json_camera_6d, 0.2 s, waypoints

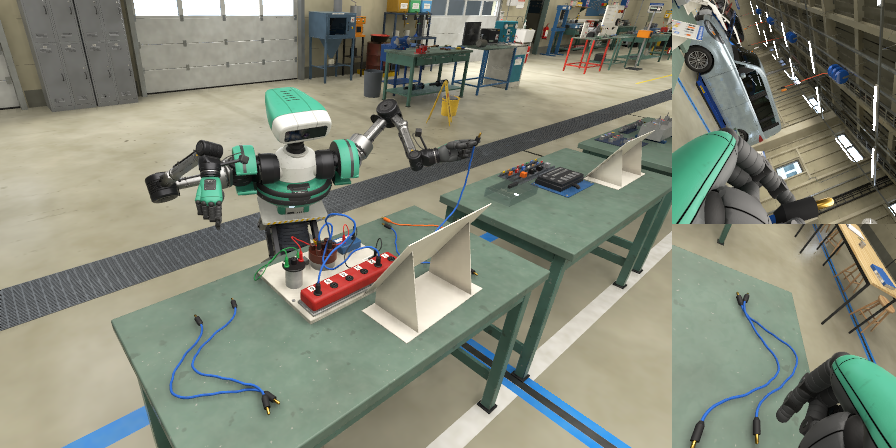R -358 -5 1293, -2 88 47, 16 47 -87, 16, tips 15 25 124, 16 68 125, 6 44 74, -10 40 66, -21 39 60. L 502 -294 1533, 67 -3 -74, -70 32 -64, 3, tips 16 -34 124, 16 -58 125, 6 -45 63, -10 -43 56, -22 -42 51. Base. Camera 917, 4 -88 -48
{"right": {"position": [-0.358, -0.005, 1.293], "rotation": [0.988, -0.053, 0.148, 0.155, 0.473, -0.868], "gripper": 0.016, "thumb": [0.015, 0.025, 0.124], "index": [0.016, 0.068, 0.125], "middle": [0.006, 0.044, 0.074], "ring": [-0.010, 0.040, 0.066], "little": [-0.021, 0.039, 0.060]}, "left": {"position": [0.502, -0.294, 1.533], "rotation": [-0.257, -0.947, -0.194, -0.700, 0.320, -0.639], "gripper": 0.003, "thumb": [0.016, -0.034, 0.124], "index": [0.016, -0.058, 0.125], "middle": [0.006, -0.045, 0.063], "ring": [-0.010, -0.043, 0.056], "little": [-0.022, -0.042, 0.051]}, "base": [0.000, 0.000, 0.000]}

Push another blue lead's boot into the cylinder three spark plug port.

{"right": {"position": [-0.358, -0.005, 1.293], "rotation": [0.988, -0.053, 0.148, 0.155, 0.473, -0.867], "gripper": 0.015, "thumb": [0.015, 0.026, 0.124], "index": [0.015, 0.068, 0.125], "middle": [0.006, 0.044, 0.074], "ring": [-0.010, 0.040, 0.066], "little": [-0.021, 0.039, 0.060]}, "left": {"position": [0.490, -0.335, 1.512], "rotation": [-0.377, -0.925, -0.053, -0.699, 0.322, -0.638], "gripper": 0.000, "thumb": [0.017, -0.056, 0.116], "index": [0.019, -0.037, 0.116], "middle": [0.006, -0.045, 0.062], "ring": [-0.011, -0.043, 0.056], "little": [-0.022, -0.042, 0.051]}, "base": [0.000, 0.000, 0.000]}
